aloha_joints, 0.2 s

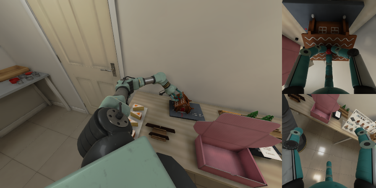R joints 74 130 -46 127 -56 79 -148, 235 -399 1253, 59 48 -65, 63 -78 0, 142, tips 0 -82 147, 71 41 147, -71 41 147. L joints 48 62 -49 70 122 -62 -92, 602 439 918, 54 -46 -71, 26 89 -37, 15, tips 0 15 145, 14 -8 144, -14 -8 144. Torso joints 403. Base. Head 62 40. Camera 63 75 1447, 36 68 -64, 88 -47 0
[0.839, 1.083, -0.856, 1.228, 2.127, -1.080, -1.605, 0.11, 0.000, 0.015, 0.145, 0.014, -0.008, 0.144, -0.014, -0.008, 0.144, 1.300, 2.277, -0.803, 2.215, -0.984, 1.380, -2.581, 1.00, 0.000, -0.082, 0.147, 0.071, 0.041, 0.147, -0.071, 0.041, 0.147, 0.403, 0.000, 0.000, 0.000, 1.083, 0.700]

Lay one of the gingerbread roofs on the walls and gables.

[0.836, 1.087, -0.858, 1.242, 2.122, -1.073, -1.596, 0.00, 0.000, 0.014, 0.144, 0.012, -0.007, 0.143, -0.010, -0.006, 0.143, 1.299, 2.277, -0.803, 2.214, -0.984, 1.379, -2.581, 1.00, 0.000, -0.082, 0.147, 0.071, 0.041, 0.147, -0.071, 0.041, 0.147, 0.403, 0.000, 0.000, 0.000, 1.083, 0.700]
